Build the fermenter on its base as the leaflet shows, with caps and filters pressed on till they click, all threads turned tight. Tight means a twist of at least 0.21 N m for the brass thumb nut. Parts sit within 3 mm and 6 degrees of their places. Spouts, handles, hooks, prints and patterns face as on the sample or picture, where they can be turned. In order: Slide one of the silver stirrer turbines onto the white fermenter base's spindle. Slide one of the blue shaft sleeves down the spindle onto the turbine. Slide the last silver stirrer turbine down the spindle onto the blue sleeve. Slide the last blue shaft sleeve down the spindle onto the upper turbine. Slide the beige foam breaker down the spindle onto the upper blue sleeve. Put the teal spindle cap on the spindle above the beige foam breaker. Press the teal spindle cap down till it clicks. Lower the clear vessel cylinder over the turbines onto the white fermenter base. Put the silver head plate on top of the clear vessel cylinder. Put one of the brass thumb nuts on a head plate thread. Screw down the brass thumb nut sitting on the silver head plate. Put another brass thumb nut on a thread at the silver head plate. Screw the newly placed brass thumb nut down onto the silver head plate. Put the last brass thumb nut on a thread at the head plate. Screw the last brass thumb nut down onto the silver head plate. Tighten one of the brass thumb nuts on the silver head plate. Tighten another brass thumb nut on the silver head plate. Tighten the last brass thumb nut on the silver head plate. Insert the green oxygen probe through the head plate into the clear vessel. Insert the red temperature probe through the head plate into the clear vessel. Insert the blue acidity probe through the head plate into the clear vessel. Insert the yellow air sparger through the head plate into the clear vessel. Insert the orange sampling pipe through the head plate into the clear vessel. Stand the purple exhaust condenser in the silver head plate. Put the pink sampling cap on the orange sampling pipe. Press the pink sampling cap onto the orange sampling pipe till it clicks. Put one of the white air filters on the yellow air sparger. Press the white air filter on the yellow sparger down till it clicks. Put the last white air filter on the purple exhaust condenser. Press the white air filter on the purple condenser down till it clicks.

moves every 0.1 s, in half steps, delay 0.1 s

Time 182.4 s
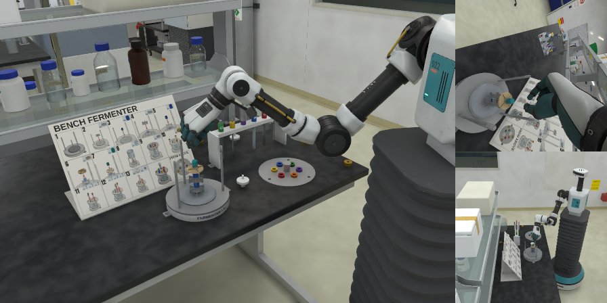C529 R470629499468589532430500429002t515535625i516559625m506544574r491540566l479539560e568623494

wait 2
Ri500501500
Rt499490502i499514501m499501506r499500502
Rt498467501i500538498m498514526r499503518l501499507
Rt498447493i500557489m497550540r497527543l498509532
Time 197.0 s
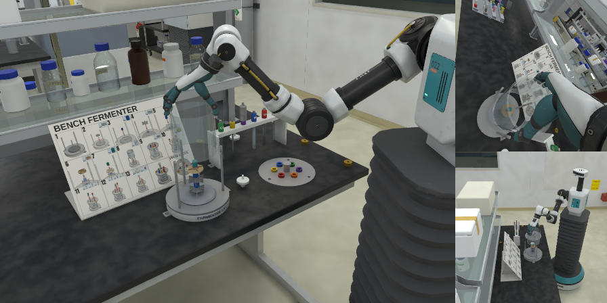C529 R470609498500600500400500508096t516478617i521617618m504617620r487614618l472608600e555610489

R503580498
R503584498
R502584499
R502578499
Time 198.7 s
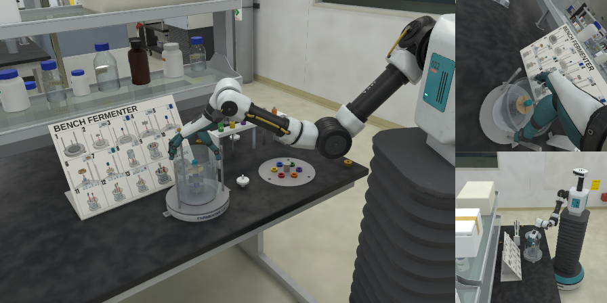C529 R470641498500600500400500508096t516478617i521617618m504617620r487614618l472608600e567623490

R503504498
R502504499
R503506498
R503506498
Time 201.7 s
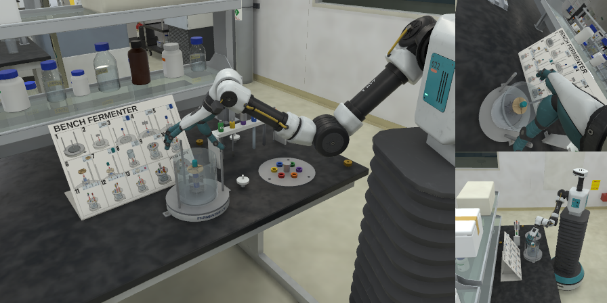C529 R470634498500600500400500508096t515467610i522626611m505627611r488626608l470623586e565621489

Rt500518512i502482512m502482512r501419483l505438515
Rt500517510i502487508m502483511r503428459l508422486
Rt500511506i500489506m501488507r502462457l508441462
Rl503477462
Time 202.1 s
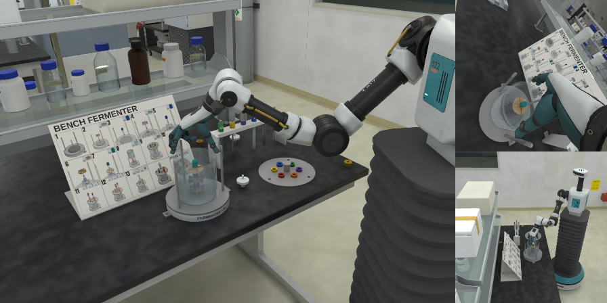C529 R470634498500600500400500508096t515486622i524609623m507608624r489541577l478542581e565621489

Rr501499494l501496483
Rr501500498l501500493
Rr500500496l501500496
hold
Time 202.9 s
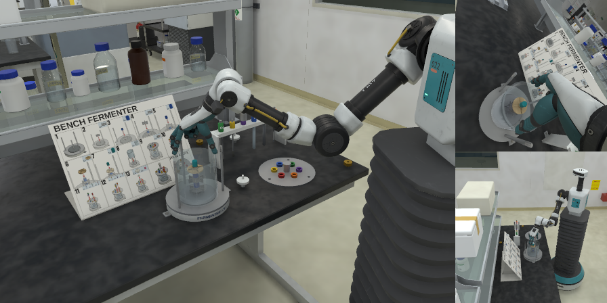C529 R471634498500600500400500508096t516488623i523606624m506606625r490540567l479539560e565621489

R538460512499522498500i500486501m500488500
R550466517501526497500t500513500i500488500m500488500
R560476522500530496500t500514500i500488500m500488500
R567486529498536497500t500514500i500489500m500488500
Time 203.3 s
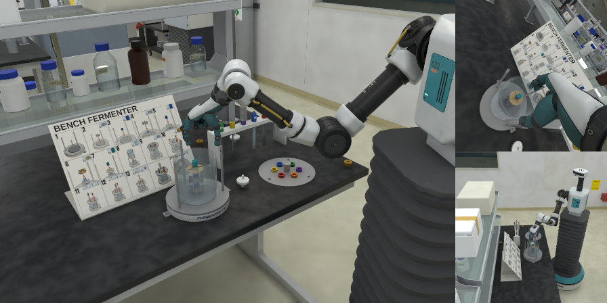C529 R478628501501600499403501523067t515507624i523588626m506591625r490540567l479539560e567622489

R572498538498538497500t500506500i500489500m500488500
R574512544499538498500t500503500i500495500m500494500
R574522549499538498500t500502500i500496500m500495500
R576532552500538500500t500501500m500499500r500500499
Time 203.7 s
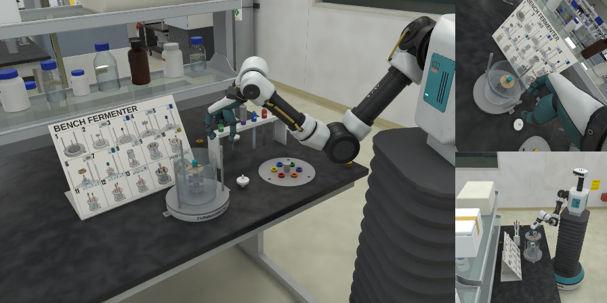C529 R492629509502600497412503547045t515517624i523576626m506578625r490540567l479539560e574627491

R578538551502538499500t501508499i500495499m500495499r500500498l500500498
R578542551503538501500t500503500i500498500m500498500r500500499l500500499
R580544550503540501500t501510499i500495499m500494499r500501498l500500498
R581546552503540501500t500497500i501502500m500500501r500500501l500500501
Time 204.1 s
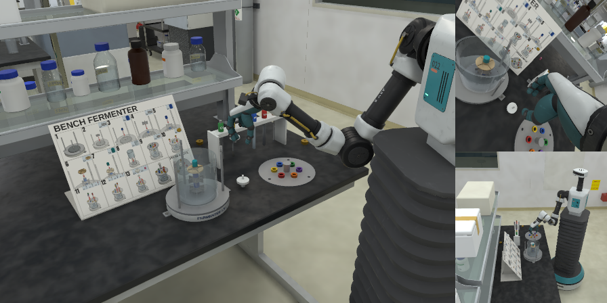C529 R507637520501600498428502569036t515522624i523573625m506575625r490540566l479539559e586635497

R580548550504538502500m500501500r500500501
R578548548504538502500t499494501
R577548547504538502500m500501500
R577550547504538500500
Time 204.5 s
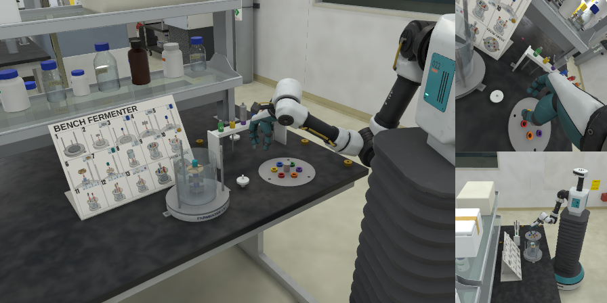C529 R525648531498600500452499588040t515519624i524574625m506575625r490540566l478539559e607640508

R574552541506538499500
R570552537506536499500
R560548529507532500500
R548546522507526500500
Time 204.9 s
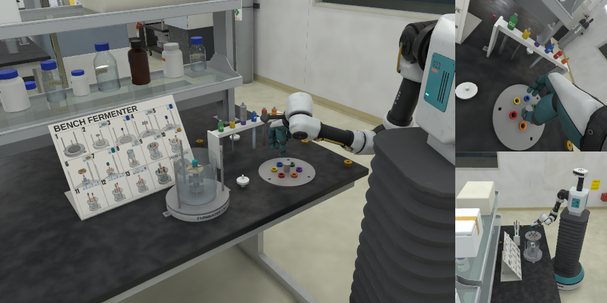C529 R538658539499600503472496596041t515519625i524574625m506575625r490540566l478539560e618640513

R535542511507520500500
R522534505504512500500
R512522500503506501500
hold
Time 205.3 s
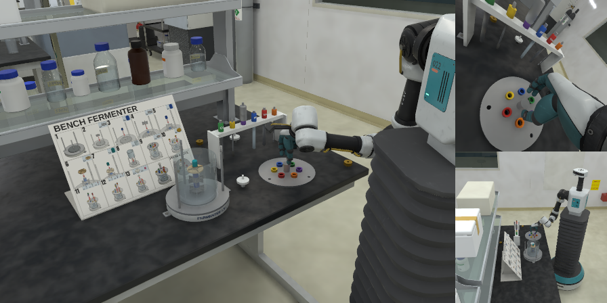C529 R545666542499600508484492598041t515519625i524574625m506575625r490540566l478539560e627640513

hold
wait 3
R496498498
hold
R496498498
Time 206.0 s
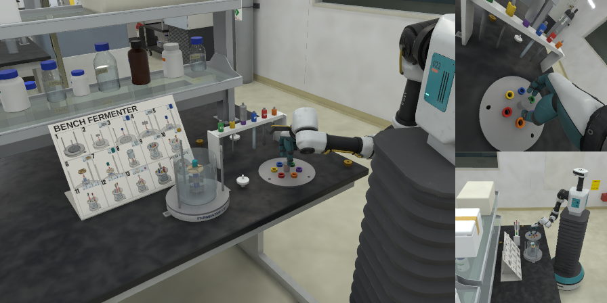C529 R544666542499600508485492598041t515519625i524574625m506575625r490540566l478539560e627640513

hold
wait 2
R501508502
R503520505
R505526504
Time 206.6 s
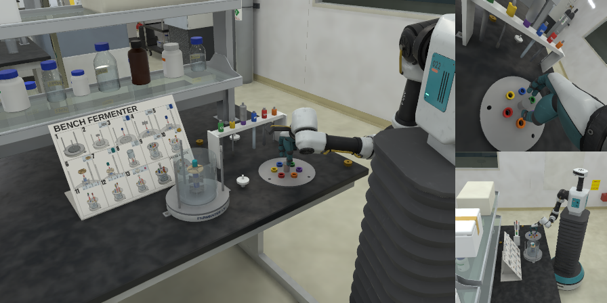C529 R544668542499600508485492598041t515519625i524574625m506575625r490540566l478539560e627640513

R503526501
R499524498
R499520498
R499510498
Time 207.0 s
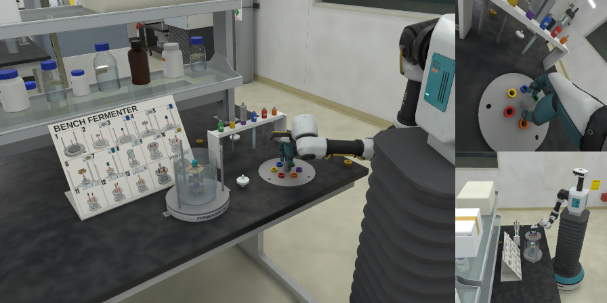C529 R545673543499600508485492598041t515519625i524574625m506575625r490540566l478539560e629640513

hold
hold
Rt500506500i500496500m500495500
hold
Rt500506500i500496500m500495500
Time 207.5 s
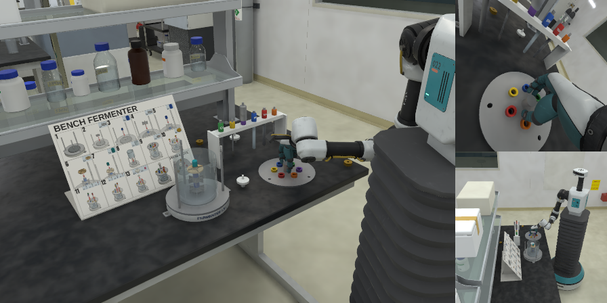C529 R545674543499600508485492598036t515522625i524573625m506572625r490540566l478539560e629640512

Rt500505500i500496500m500495500
Rt500505500i500496500m500495500
Rt500505500i500496500m500495500
Rt500505500i500496500m500495500
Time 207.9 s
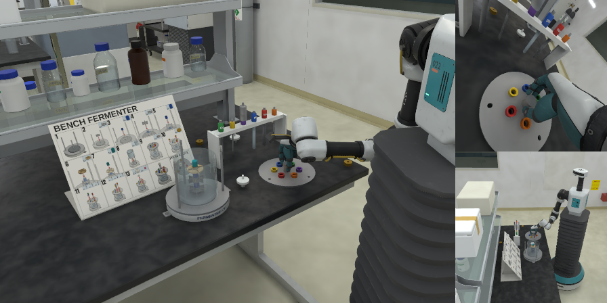C529 R545674543499600508485492598023t515528625i524567625m506566625r490540566l478539560e629640512

Rt500505500i500496501m500495500
Rt500500499i500496500m500495500
Rt500499499i500495500m500500499
Ri500494499m500500499
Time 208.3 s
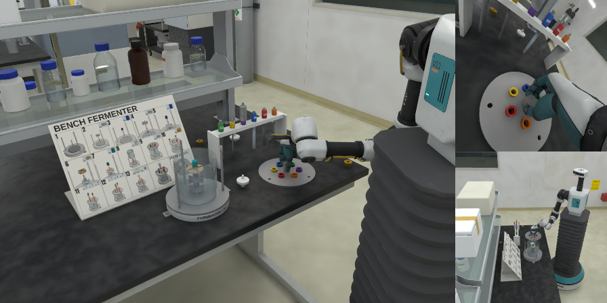C529 R545674543499600508485492598018t515529625i524563625m506562626r490540566l478539560e629640513

Ri499495500
Rt500506499i499498499m500497499
R500498496t501515496i498495498m500493498r500500497l501500498
R500494496t502517495i499494497m499492497
R501476497t502518494i499492497m499491496r500500497l501500497
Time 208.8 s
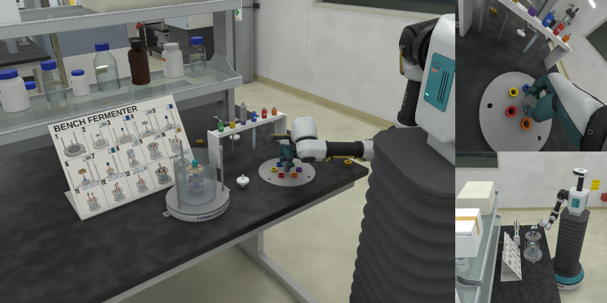C529 R545674543499600508485492598015t515531624i524560625m507562625r490540565l479539558e629640512

R499456498500498500500t502519494i498490497m499490496r500500497l501500497
R495444499500490500500t502521492i498488496m500488495r500500497
R489442497499478498500t502524491i497487495m500487494r500500497l500500498
R488448496498468497500t502526490r500500497l500500498
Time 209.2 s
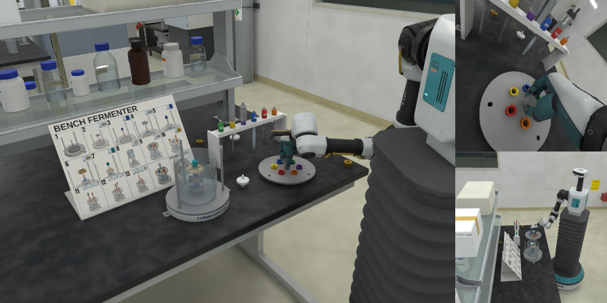C529 R544670543499600507482493598014t516531624i524560625m506561625r490540562l479539555e629639514

R487462494497462495500l500500498
R483476492498460492500r500501497l500501498
R482488490497460490500
R479488489497460490500
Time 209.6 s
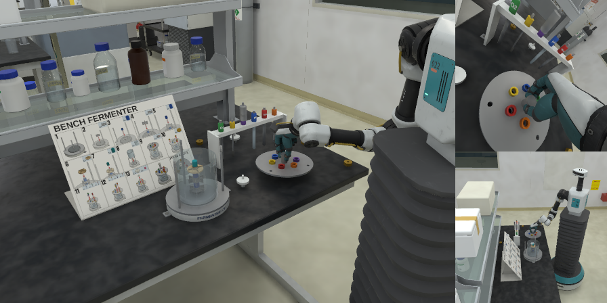C529 R541665542503600505456497590013t515532624i523560625m506561625r490540558l479540553e629637522

R478486487495460489500r500501499l500501499
R476480484495460489500
R475474482497460490500
R475464478497460495500t501525490m499487493r499501499l500501499
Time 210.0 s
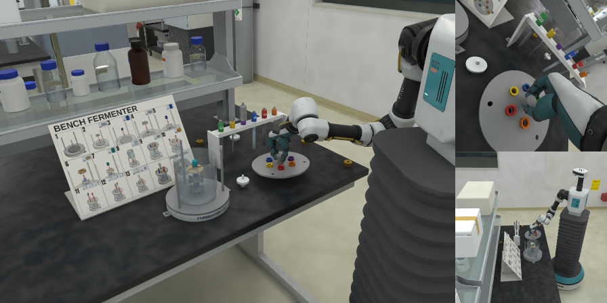C529 R537664540509600503433504574013t515532624i523560625m506561625r490541557l478541552e627635527

R474452476497460499500
R472444473496460505500
R471442471497460507500r500502499
R471444468497458507500
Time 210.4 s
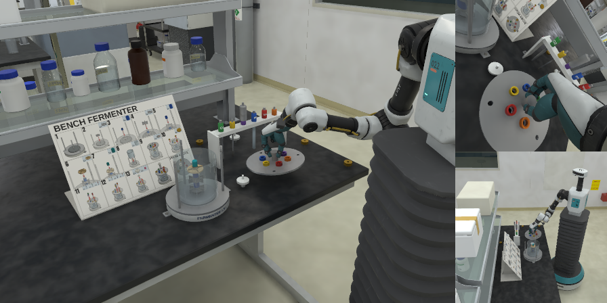C529 R532657536508600504415505553013t515532624i523560625m505561625r490542556l478542551e624632533

R469444468495458508500
R470448467495460508500
R470448467497460507500
R472450466499458505500
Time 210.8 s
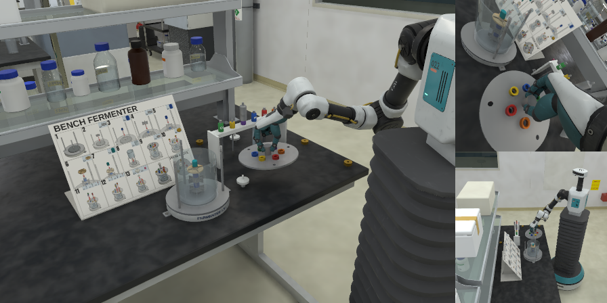C529 R525649530503600503404502526013t515532624i523560625m505561625r490543555l478542551e620628540

R473448467499458505500
R478450467498460504500
R480448470498460501500
R485448472500458500500
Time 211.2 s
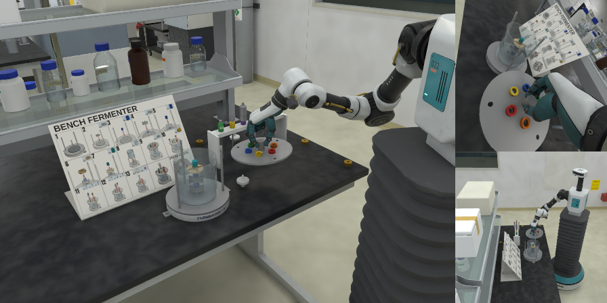C529 R520641524500600502400500498013t515532624i523560625m505561625r490543555l478542551e615622547

R487446475502458499500
R491446477502460496500
R496446482503460493500
R498444485503458493500
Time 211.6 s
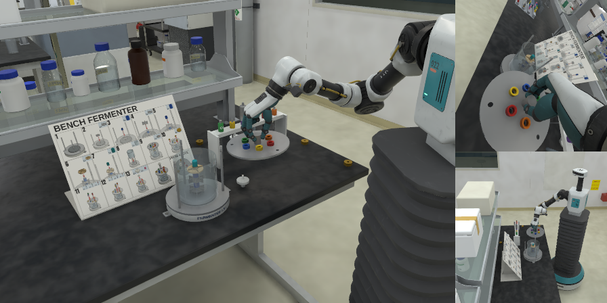C529 R518633520501600504405502470013t515532624i523560625m505561625r490543555l478542551e608614554

R497442488501458495500
R490440487498460497500
R481440488496460498500
R467446485494460501500
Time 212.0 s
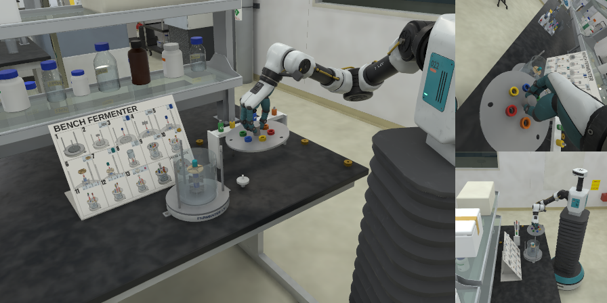C529 R516624518503600505417505444013t515532624i523560625m505562625r490543555l478542551e600606558

R455452483490460503500
R436460476488460507500t501524490m500486492
R420468472488462507500
R404478462491462508500
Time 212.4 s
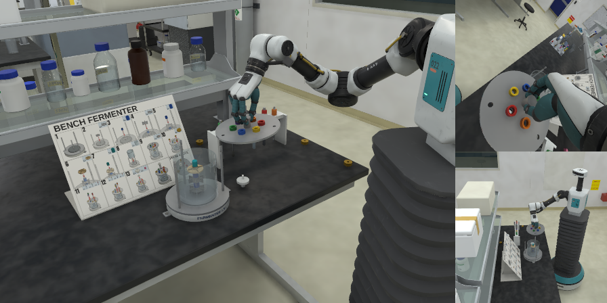C529 R506618515500600498436499423013t514532624i523560625m505561625r490543555l478542551e583612545

R396486456494464509500
R394492452495466510500
R399498454497470511500
R412502460500472507500
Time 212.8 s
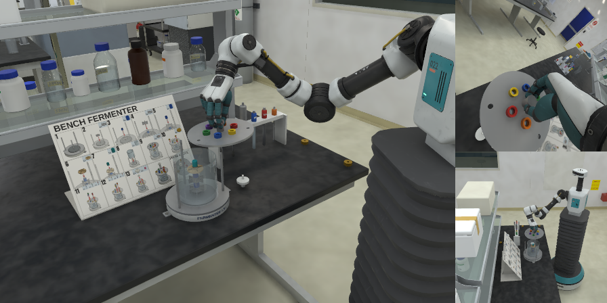C529 R484619507497600493457492410013t514532624i523559625m506561625r490543555l478542551e561608522

R427506465500474504500
R450510472501480502500t504525490m500487494
R470512481502486499500
R488504491
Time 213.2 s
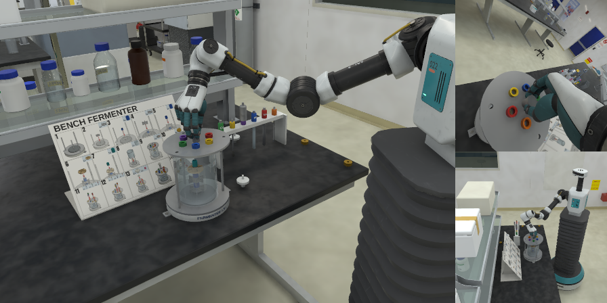C529 R470624500498600492472491404013t514532624i523559625m506562625r490543555l478542551e550597511

hold
hold
hold
hold
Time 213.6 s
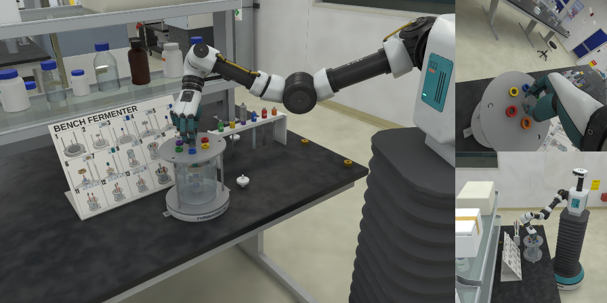C529 R469625500498600492474492404013t515532624i523559625m506562625r490543555l478542551e549596510

R505488497502500503500
R507490496501502506500
R507490496502502508500
R508490498502502508500
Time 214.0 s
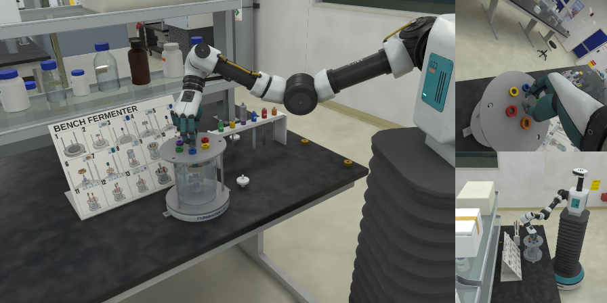C529 R469626500496600493474492404013t515532624i523559625m506562625r490543555l478542551e550599510

hold
hold
hold
R503486498
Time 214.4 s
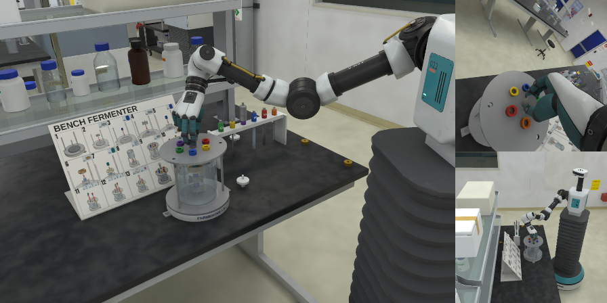C529 R470626500493600494473492404013t515532624i523559625m506562625r490543555l478542551e551600511

R503488498499500503500
R506490499500500504500
R506494499
R503496498
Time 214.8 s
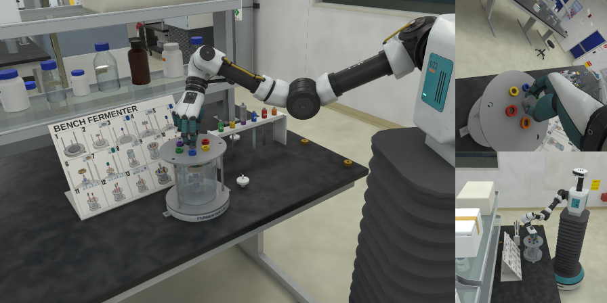C529 R470627500492599494473492404013t515532624i523559625m506562625r490543555l478542551e552602511

R503498498t501525490
R505498497
R504502495
R502498496
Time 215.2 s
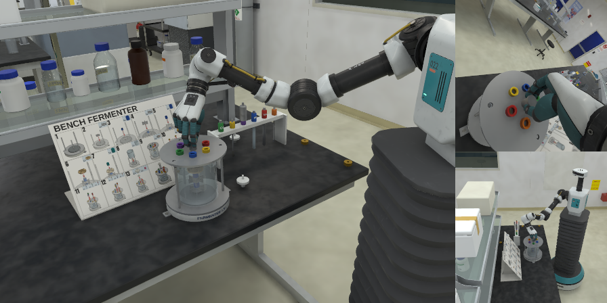C529 R470629500492599494473492404013t515532624i523559625m506561625r490543555l478542551e552602511

R503498498
R503496498
R505498497
R505496497
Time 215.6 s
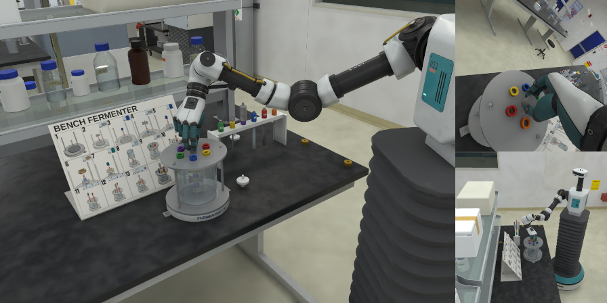C529 R470631500492599494473492404013t515532624i523559625m506562625r490543555l478542551e553603511

R503498498
R503496498
R503498498
R503498498
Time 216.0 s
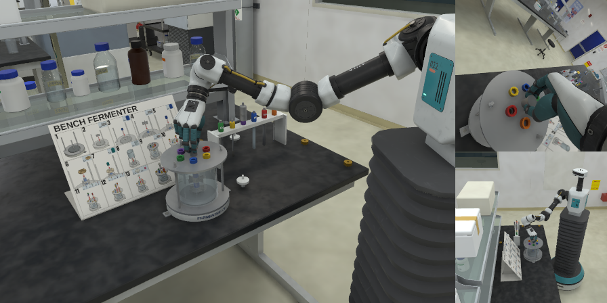C529 R470633500492599494473492404013t515532624i523559625m506562625r490543555l478542551e553603511

hold
hold
R503488498
hold
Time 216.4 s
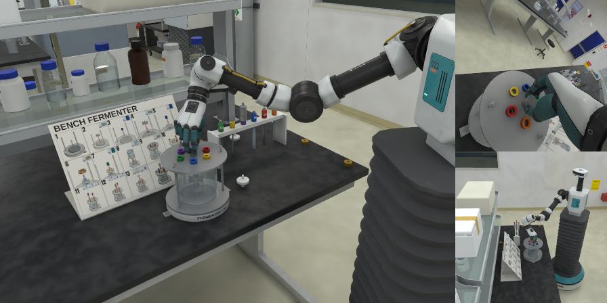C529 R470634500491599494473492404013t515532624i523559625m506561625r490543555l478542551e553603511

hold
hold
R505486497
hold
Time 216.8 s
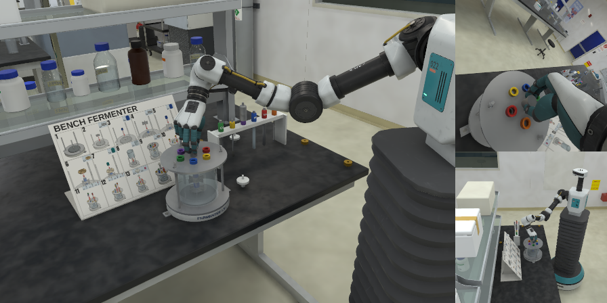C529 R470634500491599494473492404013t515532624i523559625m506561625r490543555l478542551e553603511

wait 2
Rt501524491i498489496
R503496498t500512496i499495498m500494497
Rt500499500i500501500m500501500
Rt500498500i500502500m500502500
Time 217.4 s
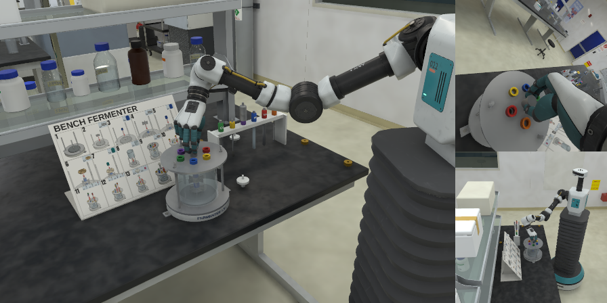C529 R470634500491599494473492404014t515531624i523560625m506562625r490543555l478542551e553604511

Rt500496500i500504500m500504500
Rt500490500i500512500m500511499r500498502l500499502
Rt500489500i500513500m500512499r500499504l500499503
Rt500493500i500509500m500507500r500498507l501498506
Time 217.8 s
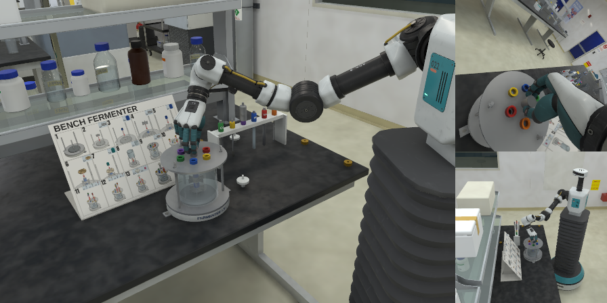C529 R470633500491599494474492404025t514526624i524565625m506567625r490543556l478542551e553603511

Rt500498500i500502500l501499503
R503490498m500499500r500500504
R502480496m500499500r500500502l500500502
R502468496r500500502
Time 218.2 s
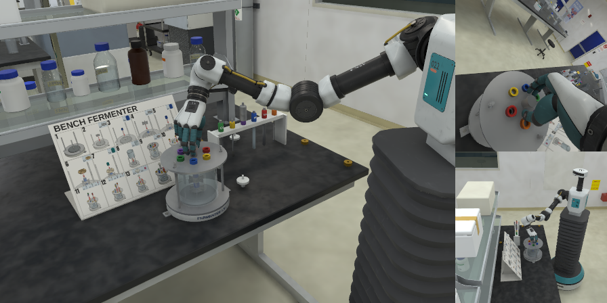C529 R470633500491599494473492404039t514520624i524573625m506574625r490541563l478540556e553603511

R503466498r500500502
R502472499r500500502l500500502
R502484499r500499501
Rr500499501
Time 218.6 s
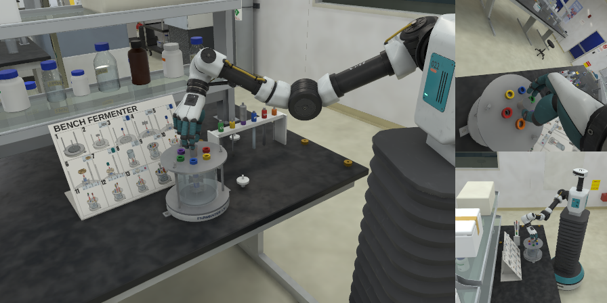C529 R470627500491599494473492404038t515520624i524573625m506574625r490541565l478540558e552601511

Rl501499501
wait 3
R505496497
R508496498
hold
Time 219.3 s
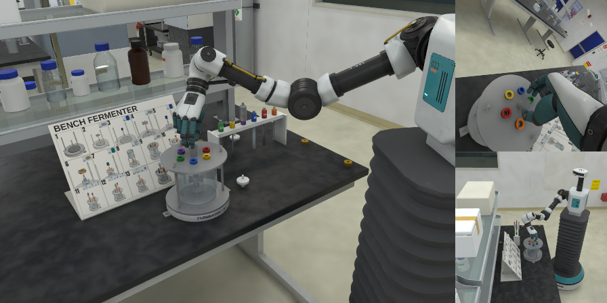C529 R470627500491599494474492404038t515520624i524573625m506574625r490540566l479539560e552602511

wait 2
Ri500501500
Rt500496501i499506501m500494497
Rt500486502i497517502m499480485
Rt500476500i495526500m499474469
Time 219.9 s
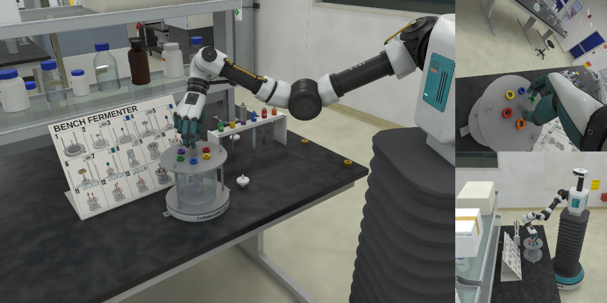C529 R470627500491599494473492404041t514517625i523577626m506570623r490540566l479539560e552602511

Rt501474498i495525497m500478457
Rt501481497i495515496m501489469
Ri496507498m501497485
Rm501499494
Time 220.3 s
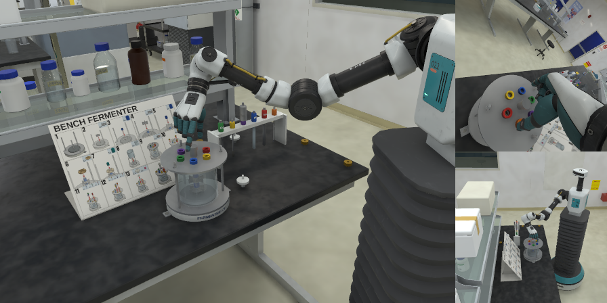C529 R470627500491599494473492404069t515490623i517604624m506543580r490540566l479539560e552602511

Rm500500496
hold
hold
hold
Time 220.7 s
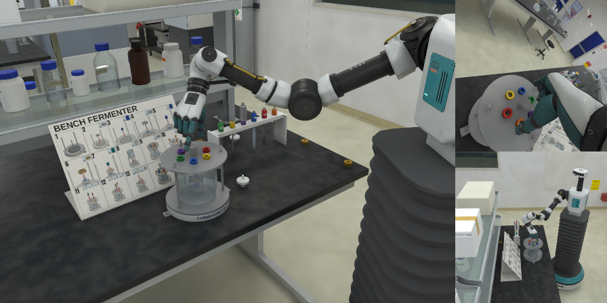C529 R470627500491599494473492404071t515488623i515606624m506543575r490540566l479539560e552602511

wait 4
R514486512498496504500t500514502i500492502
R527478528494490506500t500518502i500488502
R542480549492486510500i500487501
R553490564491482512500t500511500i500488500
R563506576493478511500t500511500i500489500
